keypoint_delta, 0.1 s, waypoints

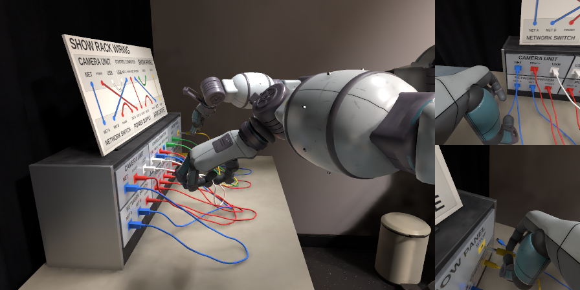R -113 298 1273, -38 93 3, 8 0 100, 0, tips 25 42 133, 27 68 135, 9 56 78. L -32 274 646, -17 88 44, 94 0 34, 22, tips 25 -29 133, 25 -87 135, 8 -54 93. Base. Camera 1275, 0 26 97, 100 1 0

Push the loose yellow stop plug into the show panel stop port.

R497499499501501497501501506t502512494i502488494m500500500 L500500500504500502495499499t500501501i500500500m500500500 B500500500
